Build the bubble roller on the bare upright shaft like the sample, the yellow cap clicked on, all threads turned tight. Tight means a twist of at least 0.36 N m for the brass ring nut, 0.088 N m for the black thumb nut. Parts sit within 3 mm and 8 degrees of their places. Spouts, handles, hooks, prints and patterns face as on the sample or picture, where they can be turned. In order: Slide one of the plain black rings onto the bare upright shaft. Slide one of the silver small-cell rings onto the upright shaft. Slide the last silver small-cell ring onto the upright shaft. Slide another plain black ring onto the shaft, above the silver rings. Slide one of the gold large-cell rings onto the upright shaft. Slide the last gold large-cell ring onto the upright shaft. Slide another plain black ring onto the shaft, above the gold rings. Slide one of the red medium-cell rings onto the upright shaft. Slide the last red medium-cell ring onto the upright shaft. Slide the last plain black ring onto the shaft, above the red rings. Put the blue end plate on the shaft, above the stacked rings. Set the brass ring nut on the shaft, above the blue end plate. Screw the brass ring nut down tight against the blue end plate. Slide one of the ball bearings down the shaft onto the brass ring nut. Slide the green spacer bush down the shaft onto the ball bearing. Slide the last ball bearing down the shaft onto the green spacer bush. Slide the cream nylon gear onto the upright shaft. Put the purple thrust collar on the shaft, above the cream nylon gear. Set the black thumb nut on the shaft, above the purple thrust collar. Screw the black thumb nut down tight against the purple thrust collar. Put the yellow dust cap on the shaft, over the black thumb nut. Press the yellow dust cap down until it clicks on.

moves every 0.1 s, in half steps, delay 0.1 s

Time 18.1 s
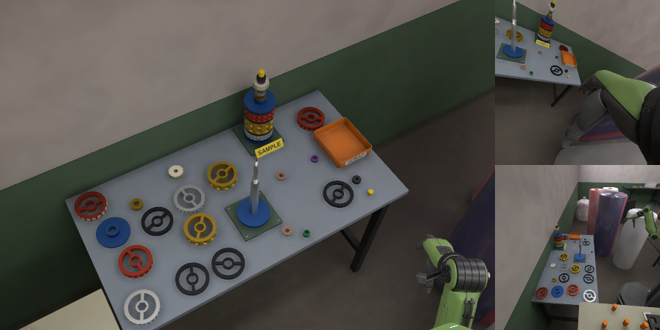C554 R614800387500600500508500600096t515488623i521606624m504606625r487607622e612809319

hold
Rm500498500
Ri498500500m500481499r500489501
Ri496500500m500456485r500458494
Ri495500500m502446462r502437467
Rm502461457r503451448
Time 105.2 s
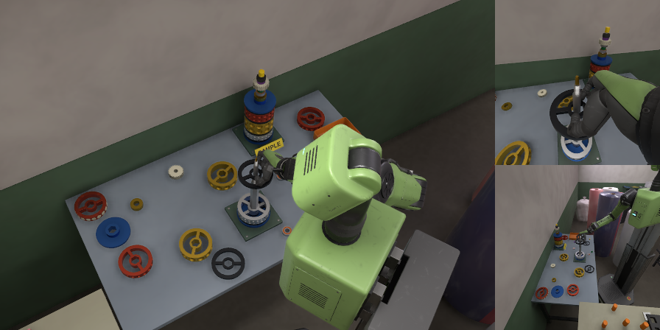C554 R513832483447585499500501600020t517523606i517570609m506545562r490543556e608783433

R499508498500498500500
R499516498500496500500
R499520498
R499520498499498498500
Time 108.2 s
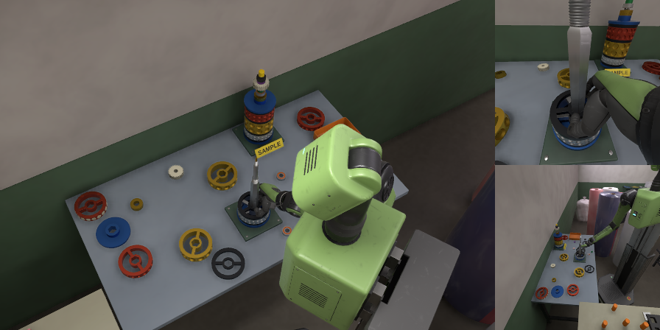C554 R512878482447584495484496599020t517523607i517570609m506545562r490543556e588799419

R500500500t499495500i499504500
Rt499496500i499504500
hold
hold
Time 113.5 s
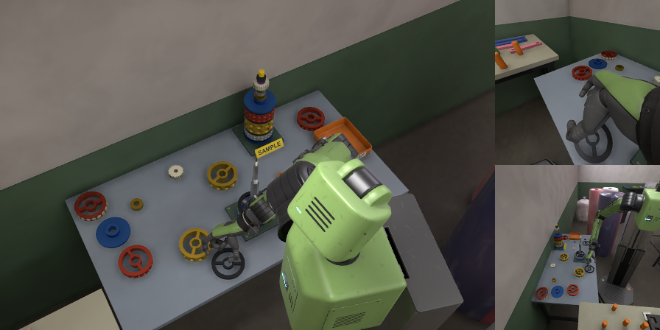C554 R484864428483583447407505537043t517509618i514590621m506543574r490540566e562770454

Rt500484502
Rt500493499i501504499
Rt500497499
hold
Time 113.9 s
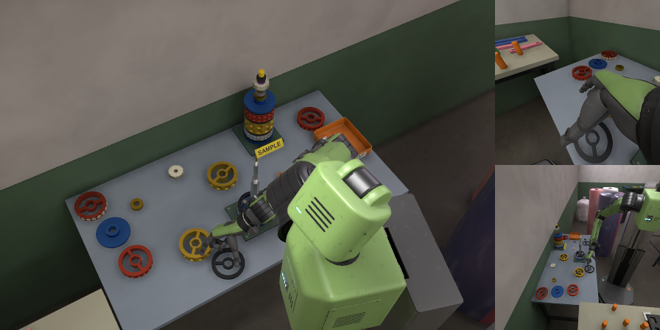C554 R484864428483583447407505537069t516489623i515604624m506543574r490540566e562770454

Ri500501500
R499502503t500510501i500488502
R493512517500506500500t500518502i500481502
R484524535501512497500t500516501
R475536553503520497500t500513500i500488500
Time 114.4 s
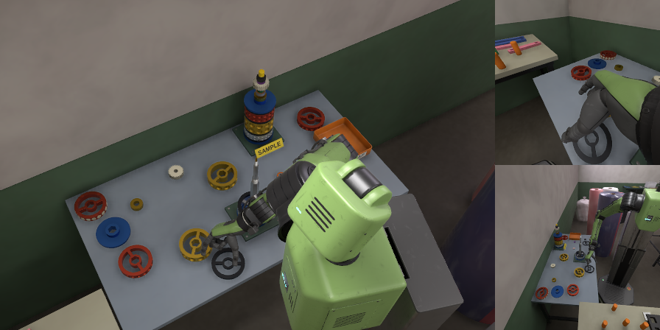C554 R483865429482583447408505538056t515498624i515593625m506543574r490540566e562770453

R471546565503524497500t500512500i500489500
R469548570503526497500t500504500i500496500
R469546563503526497500t500508500i500492500m500500497r500501498
R472540547503522497500t500503500i500498500m500500501r500500501
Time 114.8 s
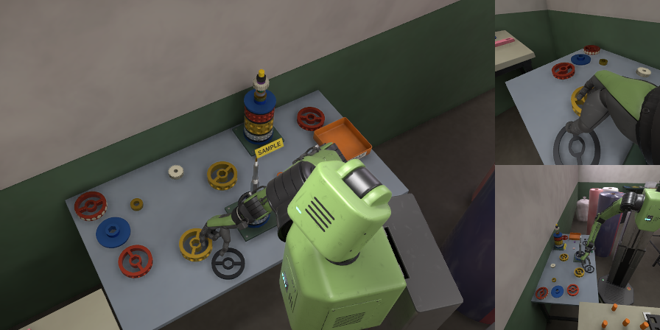C554 R477874443476584452415506553034t515512624i515580625m506543574r490540566e556777451

R477532531501518497500m500500501r500500501
R486518515t500503500i500497500m500500501r500500501
R495506504502502499500t499500500i500501500
hold
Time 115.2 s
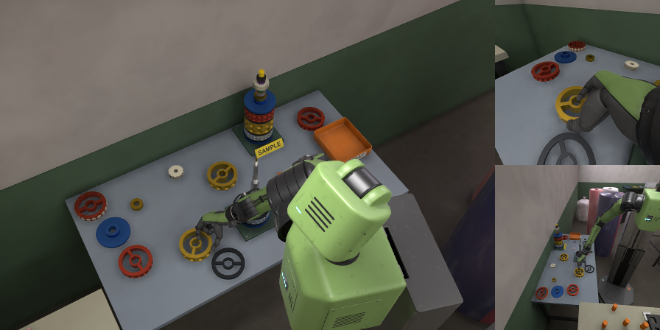C554 R473881450472585456423507564029t515516624i515577625m506543574r490540566e551782447

Rt500499500
R494500502m500500501
R480500509501500504500
R466504518503500508500
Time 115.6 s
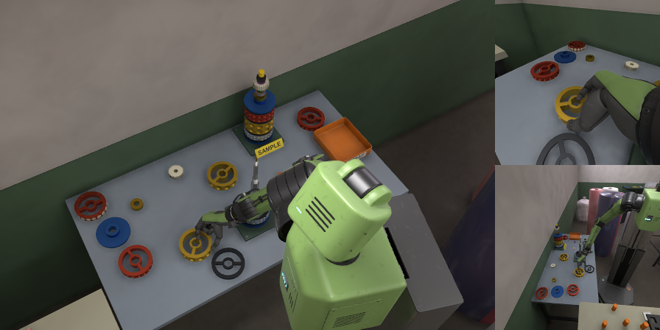C554 R472881450472586457423507564030t515516624i515578625m506543574r490540566e550783447

R464514518503502509500
R469522515504502507500
R484528508503504503500
R494528502503504501500
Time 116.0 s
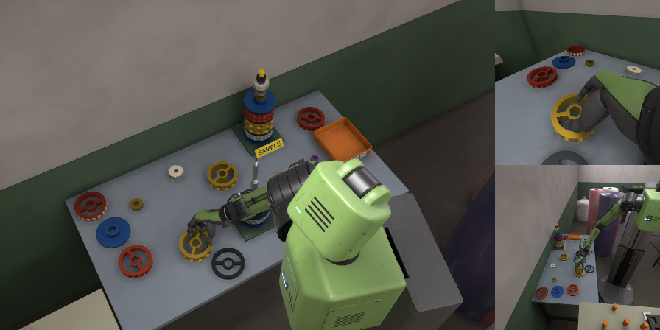C554 R465884454466585459423501564030t515516624i515578625m506543575r490540566e544787444

R500526500500504500500
R500520500500504500500
R500512500
hold
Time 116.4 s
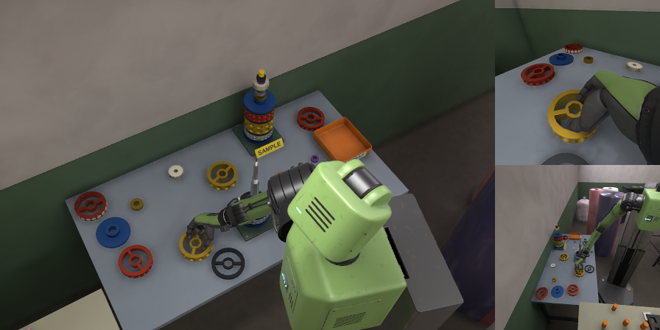C554 R464889454465585460425500567030t515516624i515578625m506543575r490540566e539791440

hold
Rt500501500i500499500
Rt500509500i500491500
Rt500512500i500488500
Rt500508500i500492500
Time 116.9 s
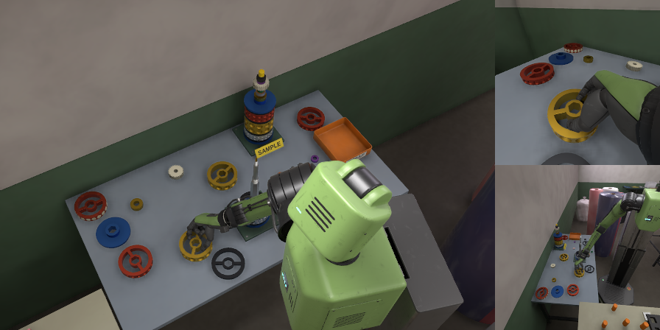C554 R464889454465585461426500567026t515518625i515575625m506543575r490540566e539791439

Rt500505499i500495499m500500499
Rt501513496i502487496m500500497r500500497
Rt502520494i503480494
R500490500500498500500m500500497r500500497
R500474500500496500500t501521494i502479494m500500497r500500497
